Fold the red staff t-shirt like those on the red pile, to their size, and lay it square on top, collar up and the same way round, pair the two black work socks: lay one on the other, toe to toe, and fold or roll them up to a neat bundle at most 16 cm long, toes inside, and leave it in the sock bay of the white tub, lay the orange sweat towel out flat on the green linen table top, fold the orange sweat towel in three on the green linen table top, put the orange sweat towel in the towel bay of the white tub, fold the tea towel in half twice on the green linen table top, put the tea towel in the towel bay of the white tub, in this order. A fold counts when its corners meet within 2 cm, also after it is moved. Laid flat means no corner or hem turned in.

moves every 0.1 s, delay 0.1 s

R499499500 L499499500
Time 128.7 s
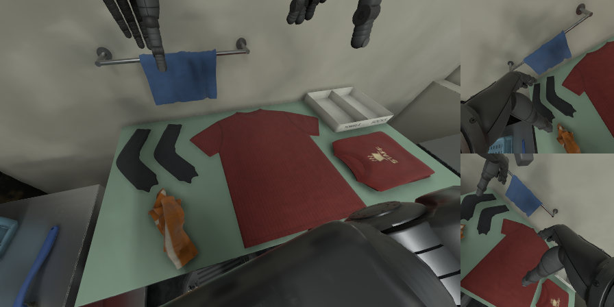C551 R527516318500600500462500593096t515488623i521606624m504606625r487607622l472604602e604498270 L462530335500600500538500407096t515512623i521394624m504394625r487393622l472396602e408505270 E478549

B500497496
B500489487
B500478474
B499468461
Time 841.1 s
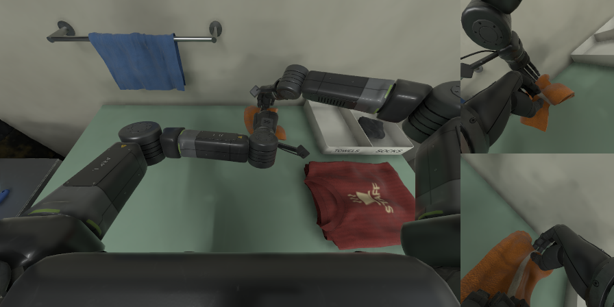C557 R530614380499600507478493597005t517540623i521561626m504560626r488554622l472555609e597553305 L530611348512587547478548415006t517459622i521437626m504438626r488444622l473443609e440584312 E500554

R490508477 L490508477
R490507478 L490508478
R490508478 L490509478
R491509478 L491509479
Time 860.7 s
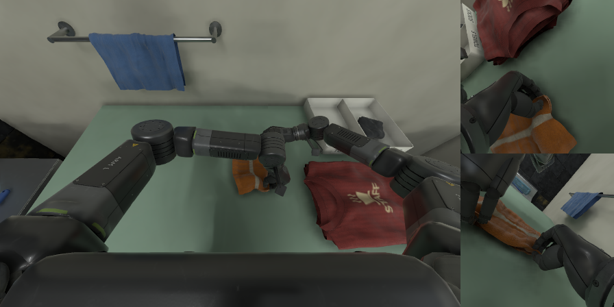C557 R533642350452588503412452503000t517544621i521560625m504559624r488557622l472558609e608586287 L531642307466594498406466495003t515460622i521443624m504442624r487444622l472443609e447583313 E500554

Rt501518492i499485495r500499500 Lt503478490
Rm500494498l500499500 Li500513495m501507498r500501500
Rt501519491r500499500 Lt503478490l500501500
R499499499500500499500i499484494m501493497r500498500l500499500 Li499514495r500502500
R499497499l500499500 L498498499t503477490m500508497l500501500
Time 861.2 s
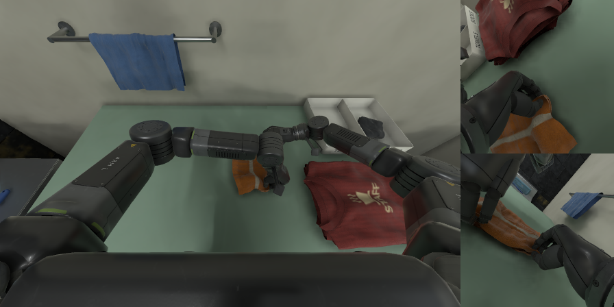C557 R532642350452588502412452503000t517544621i522560625m504558624r488555622l472557609e608586287 L531642307468595498406467495001t516459622i522443625m504443625r487446622l472444609e446583313 E500554

R498495499500500498500l500499500 L497496499t503477489i498515494l500501500
R496491500500500496500t501520490i498484494 L496492499500499500500t503476489i499515494r500502500l500501500
R494487500500500494500 L495488499m501509497l500501500
R493484501500500493500 L495485499500498499500l500501500
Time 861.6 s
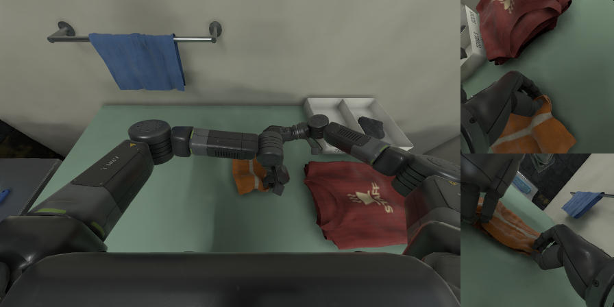C557 R532641350454589502411454504000t518544621i522559625m505558624r488554622l472556609e608584287 L531641307467595498406467495001t515459622i520443625m504443625r487447622l472445609e445583313 E500554

R493484501500500493500 L494485499i500516494
R493484501500500492500 L495485498500498499500l500501500
R494485500500500493500l500499500 L495486499
R495488500500500495500 L496489499t503475488m500509496r500501500
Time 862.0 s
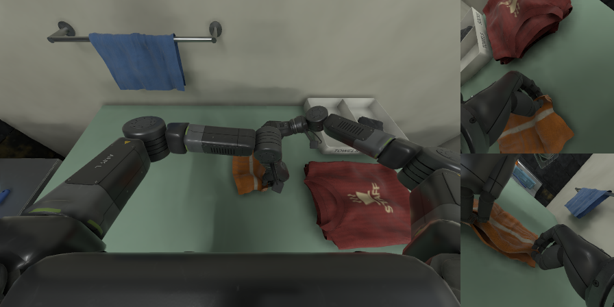C557 R530635351464593502407464504000t517544622i522559625m505558624r488553622l472556609e609579289 L529635307469595497405468492001t516459623i522443625m504444626r487448622l472446609e443581314 E500554

R496492500500500497500 L496492499500499500500
R497496499500500498500m500493497
R498497499
hold
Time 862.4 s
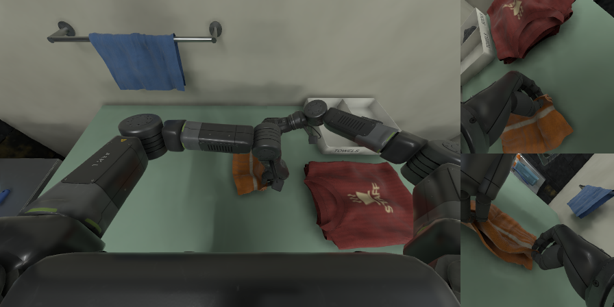C557 R529632351468595502405468504000t517544622i522559625m504558624r488553622l472555609e609576291 L528632306469595496405469491001t516459623i522443625m503444625r487449622l472447609e442579314 E500554

Ri498484494
hold
L500499499
Rt502521490i500483494 L501500498
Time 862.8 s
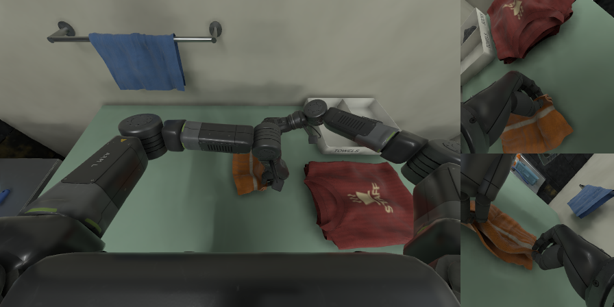C557 R529632351469595502405469504000t517544622i520559625m504557624r488553622l472555609e609576291 L528632306469595496406469491001t516459623i522443625m503444625r487449622l472447609e442579314 E500554

Rr500499500 L503502497500500502500
R499498499 L505504496500500504500
R498497499m500493497l500499500 L506506495500500506500l500501500
L506507495500500506500
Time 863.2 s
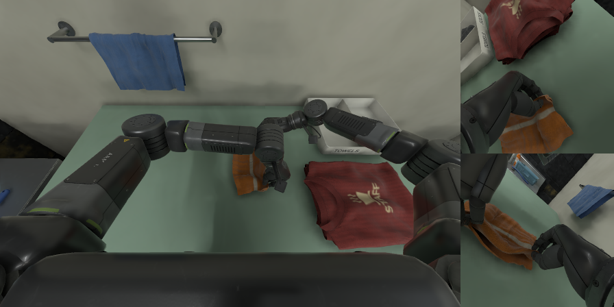C557 R529632351469595502405469504000t517544622i522559626m504557624r488553622l472555609e609576291 L529633306466594496406466491001t516459623i522443625m503444625r487449622l472447609e445579314 E500554

R498497500t501522489 L505508495500500505500
R498497500 L503510496500500504500
R498497500i498483493 L501510497
R498497499 L501509498
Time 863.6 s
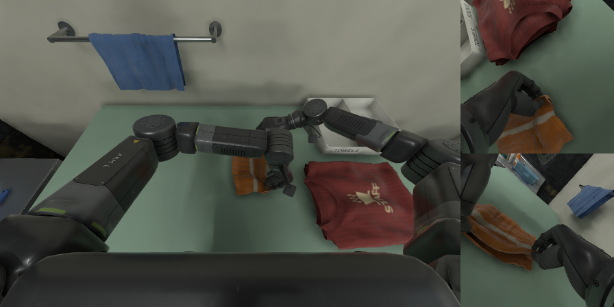C557 R528632351469595502405469504000t517544622i522559626m503556624r488553622l472554609e609576291 L531637304460591496409460491001t516459623i522443625m503444625r487449622l472448609e450580314 E500554

R498497499 L500508499e501512496
L499506499e500515495
L499503498500500499500t502477489i498514494m501508496l500499500e499513495
R499498499 L500501499500500498500t501487496i498508497m501504498r500497500l500496500
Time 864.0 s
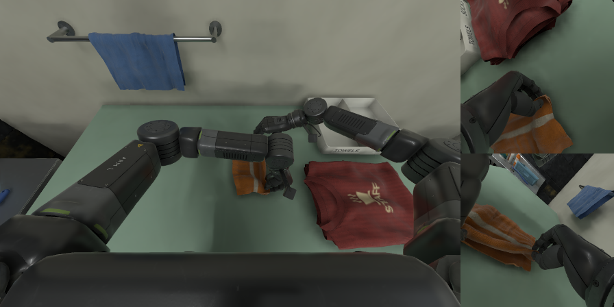C557 R528631351469595502405469504000t517544622i520559626m503556624r488553622l472554609e609575291 L531640304459591496409459491001t516459623i522443625m503444625r487449622l472448609e451584312 E500554

L500501499500500498500t500502500i498499499m501498499r500493500l501494500
L501502500500500498500t499507501i499497500m500496500r500493499l500494500
L501501500500500497500t499510501i500496500m500495500r500492500l499492500
L502501500501500496500t500510501i500495500m500495500r500494500l500493500
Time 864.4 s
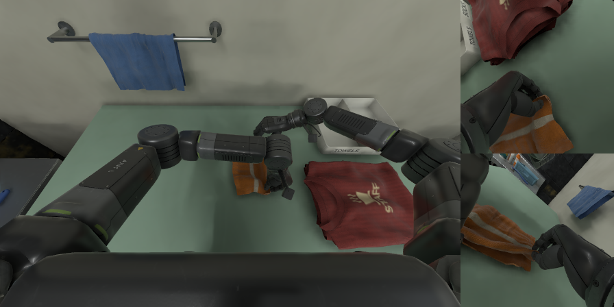C557 R528631351469595502405469504000t517544622i520559626m503556624r488553622l472554609e609575291 L532641304461592496408461491006t515462623i521441625m504441625r487443622l473442609e450586311 E500554

L501500499501500494500i500495500m500495500r500494500l500493500
L501499498501500493500r500496500l501495500
L501498499501500492500t500504500i500496500m500496500r500495500l500495500
L502498500501500492500t500503500r500496500l500496500
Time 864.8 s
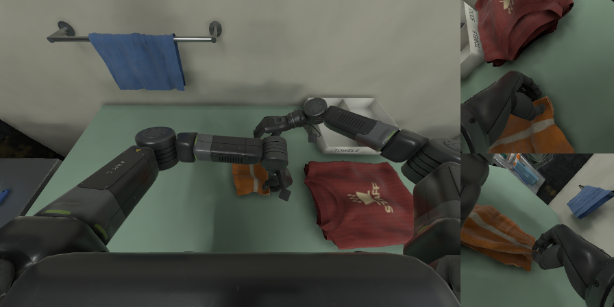C557 R528631351469595502405469504000t517544622i520559626m503556624r488553622l472554609e609575291 L533642304468595497406468491021t515471624i521436625m504435625r487436622l472434609e448587311 E500554

L501498499500500494500
L500499499500500496500i500499500
hold
hold
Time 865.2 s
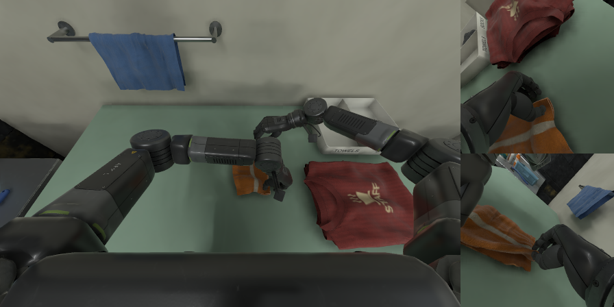C557 R528631351469595502405469504000t517544622i520559626m503556624r488553622l472554609e609575291 L534641304476597497404475491027t515474624i521433625m504432625r487432622l472430609e444589310 E500554

hold
R499498499 L499497499
R498496499 L500495499i500499500m500499500
R497493499500500499500 L500491499
R496490499 L500489499500500501500r500499500l500499500
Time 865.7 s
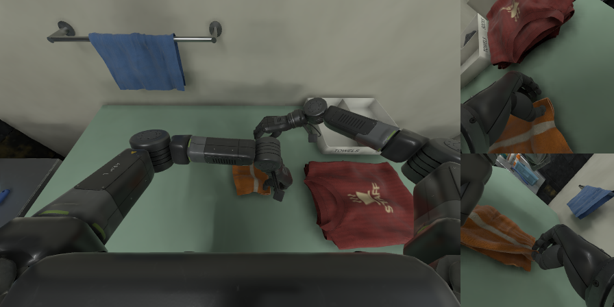C557 R528631351469595502405469504000t517544622i520559626m503556624r488553622l472554609e609575291 L534641304476597497403476491027t515474624i521432625m504432625r487432622l472430609e444589310 E500554

R495488499500500498500 L501487500500500503500
R494487499500500497500e500489504 L502488501500500506500
R494487499500500497500e499487506 L503488503499500509500
R494487498500500497500 L503490505499500512500t500501500
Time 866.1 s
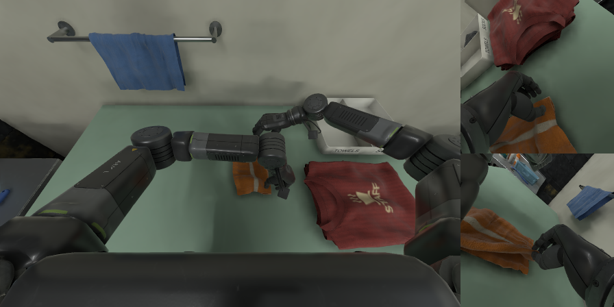C557 R527627351471596502404471504000t517544622i520559626m503556624r488553622l472554609e609573292 L535637304472596497404472491028t515474624i521432625m504432625r487431622l472429609e447586311 E500554

R494488498500500497500 L504491507499500512500
R494488499500500497500 L504493508499500512500
R495491498 L502495507499500509500
R496494499 L501497504500500506500
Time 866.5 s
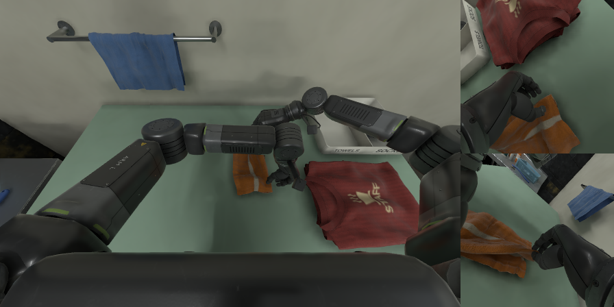C557 R525622351475597502403474504000t517544622i520559626m503556624r488553622l472554609e608568294 L536633307458591496410458491028t515475624i521432625m504432625r487431622l472429609e456581312 E500554

L499498501
L499498500
hold
hold
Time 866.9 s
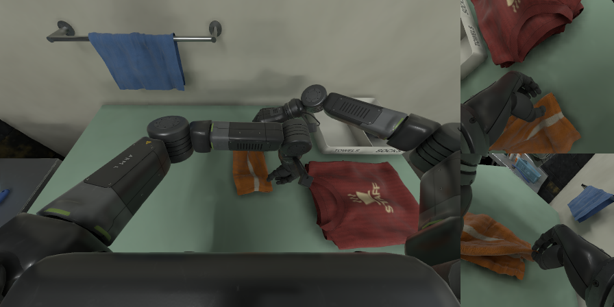C557 R524621351475597502403475504000t517544622i520559626m503556624r488553622l472554609e608568294 L536633308453588495412453492028t515475624i521432625m504432625r487431622l472429609e459579312 E500554

hold
L499502498500499500500
L498504497500498499500i500499500m500499500l500499500
L498509495500496499500
L497511494500495499500
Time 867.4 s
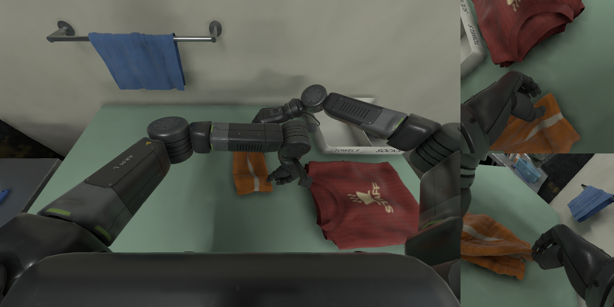C557 R524621351475597502403475504000t517544622i520559626m503556624r488553622l472554609e608568294 L536634308454588495412453490029t515475624i521431625m504431625r487431622l472428609e459580312 E500554

L497514495500496499500
L497514498
L497511499500499500500
L498508499t500499500i500502500m500502500r500501500l500502500
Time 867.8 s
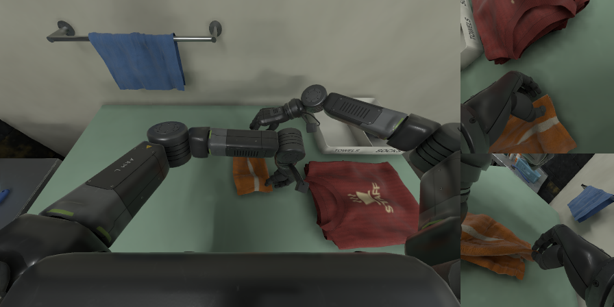C557 R524621351475597502403475504000t517544622i520559626m503556624r488553622l472554609e608568294 L535639307455589492412454486029t515475624i521431625m504431625r487431622l472428609e458583311 E500554

L498503499500500502500t501496500i500501500m500501500
L498501499499500505500t500498500i500501500m500502500r500502500
L498499499499500507500t500497500i500501500r500505500l500505500
L498499499499500508500t501491498i500506499m500503499r500506500l500506500
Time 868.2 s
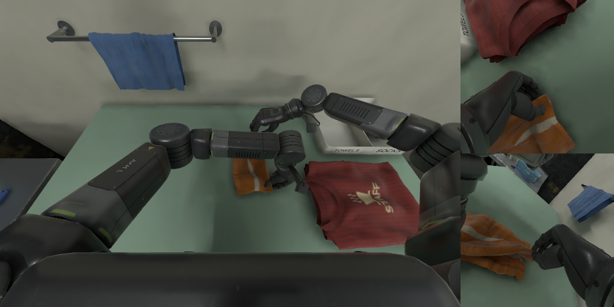C557 R524621351475597502403475504000t517544622i520559626m503556624r488553622l472554609e608568294 L534641306451587491415450486025t515473624i521432625m504432625r487432622l472430609e459584310 E500554

L498499498499500507500t500498500i500504500m500503500r500502500l500502500
L497499499499500505500t500495499i500502500m500502500r500502500l501502500
L497499499500500501500t499503501r501500500l501500500
L497497499501500496500t500498500i500501500m500501500r500503500l500503500
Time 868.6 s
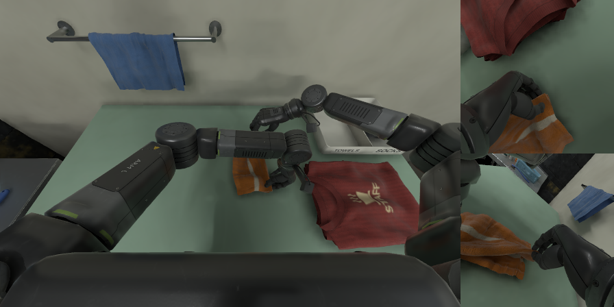C557 R524621351475597502403475504000t517544622i520559626m503556624r488553622l472554609e608568294 L533641306444582490419443487017t515467623i521436625m504435625r487437622l472435609e463582310 E500554

L496496498502500492500t501487496i500508498m500504499r500503500l500503500e484500505
L496495498502500489500t503476491i499513496m500507498r500503500l500503500e477501505
L496495499502500488500t503476490i499513496m500508498r500503500l500503500
L496495499502500489500t502482492i499511496m500506498r500503500l500503500
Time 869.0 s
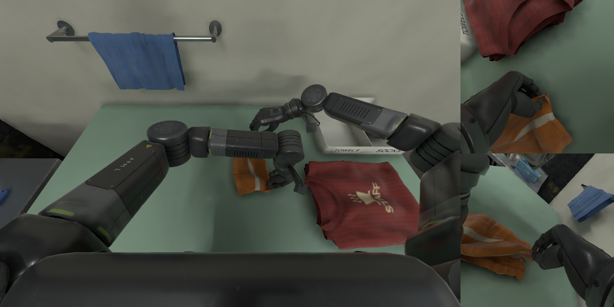C557 R524621351475597502403475504000t517544622i520559626m503556624r488553622l472554609e608568294 L533640306453588492413452486002t516458621i521441624m504440624r488440622l473438609e457582311 E500554

L495496499501500492500m500505498
L496497498501500494500t503482492i500513496m501506498r500502500l500502500
Lr500502500l500502500
L498498499t503481491
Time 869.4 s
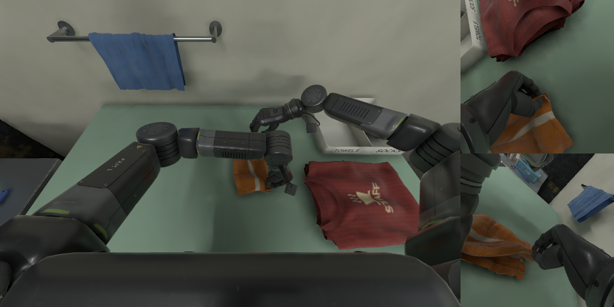C557 R524621351475597502403475504000t517544622i520559626m503556624r488553622l472554609e608568294 L532639306462592494409462485001t516457621i521441624m504441624r488443622l472441609e450584312 E500554

Lt502480491i499514495m500507498r500502500l500502500
hold
Li499515495r500502500
Lt503479490m500507497l500502500
L499498499500500499500i500516494m500508497
L497495499500501498500r500501500
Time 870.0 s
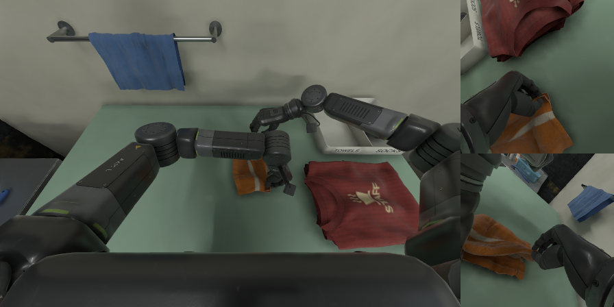C557 R524621351475597502403475504000t517544622i520559626m503556624r488553622l472554609e608568294 L532639306463593494409462485001t516457622i520442625m504442625r488446622l472444609e449584312 E500554

L495490499500502497500t503478490r500501500
L492486499501502496500
L491485499501502495500i499516494r500501500l500501500
L491484498501503494500m501508497
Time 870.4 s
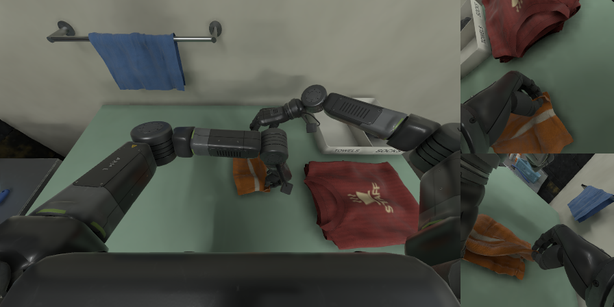C557 R524621351475597502403475504000t517544622i520559626m503556624r488553622l472554609e608568294 L531636306466594495407465487000t516457622i521442625m504442625r488447622l472445609e446584313 E500554

L491484498501503494500t502478489r500501500
L491485499501503494500t502477489i498517493
L493489499500502496500
L495492499500501497500m500508496
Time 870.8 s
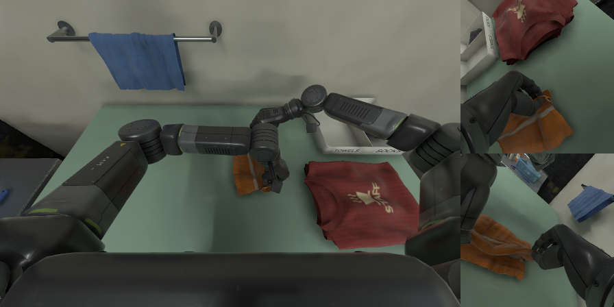C557 R524621351475597502403475504000t517544622i520559626m503556624r488553622l472554609e608568294 L528631306473596497404473490000t516457622i522442625m504443625r488448622l472446609e440583313 E500554

hold
hold
hold
R499496501500500498500 L498496499500500499500
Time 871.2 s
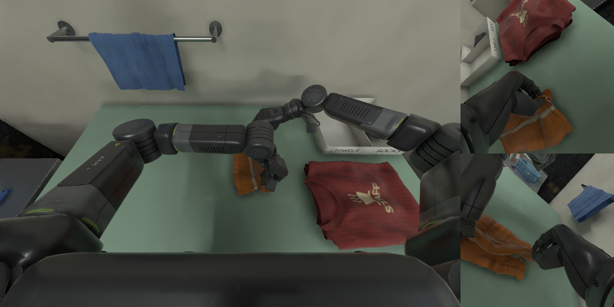C557 R524621351475597502403475504000t517544622i520559626m503556624r488553622l472554609e608568294 L527629306476597498403476490000t516457622i521441625m504443625r488448622l472446609e437583313 E500554

R499493503500500496500 L497491499500501498500
R498486508500500493500 L495483500500500495500
R498481511500500491500 L493476501501500493500
R499476512500500490500 L493471501501500492500
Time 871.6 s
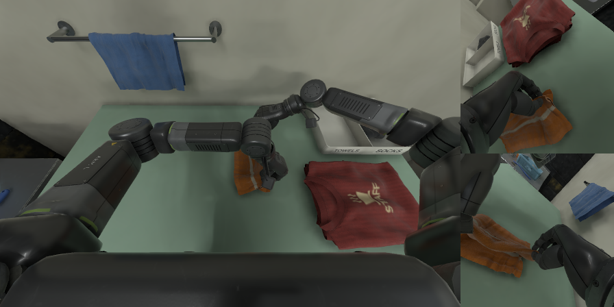C557 R524618353481598501402481504000t517544622i520559626m503556624r488553622l472554609e607565296 L526625306480598498403480491000t516457622i521441625m504443625r488448622l472446609e435582313 E500554

R500475510500500491500 L495469501501500491500
R502473507500500492500 L498468501501500492500
R504471505500500494500 L500468501501500494500
R505470504500500495500e496479504 L502467502500500495500
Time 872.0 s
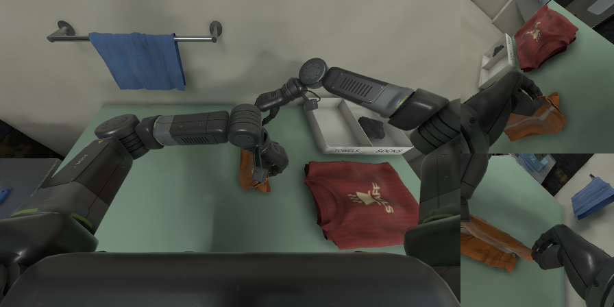C557 R526609357492600501400492504000t516544622i520559626m503556624r488553622l472554609e604558300 L525613307491600499401491491000t516457622i521441626m504443625r488448622l472446609e430580313 E500554

R507470504500500495500 L504467503500500495500
R507471502500500495500 L506468502500500495500
R507471500500500496500 L507469501501500495500e504484505
R508471499m501494498 L508469500
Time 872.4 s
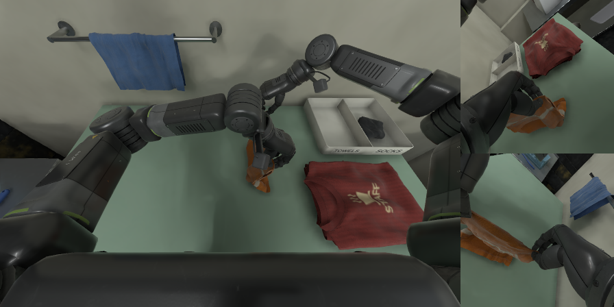C557 R528599358498600501400498504000t516543622i520559626m503556624r488553622l472554609e603551301 L527603308496600499401496491000t516457622i521441626m504443625r488448622l472446609e430575315 E500554

R510471499500500499500 L509468500500500498500
R511472499 L511469499
R512473499r500499500 L512469499
R513473499e504488495 L513470499
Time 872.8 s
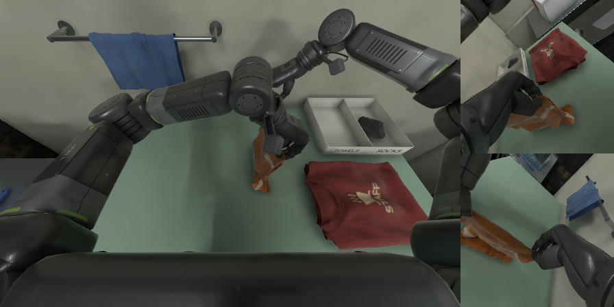C557 R533588358500600501400500504000t517543622i520559626m503556624r488553622l472554609e604547300 L532590308500600500400500491000t516457622i521441626m504443625r488448622l472446609e434568317 E500554

R514473499e503487496 L515471499
R515475499 L516472498
R516476499 L517474499
R516478499 L518476499
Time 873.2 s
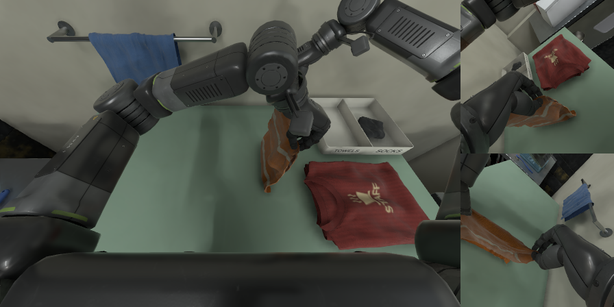C557 R539578358500600501400500504000t517543622i520559626m503556624r488552622l472554609e605542298 L538579308499600500400499491000t516457622i521441626m504443625r488448622l472446609e441561318 E500554

R515481499 L517480499e516479500
R512486499 L513484499e512478499
R507491499 L508490499e507481499
R503494499 L504494498501500499500
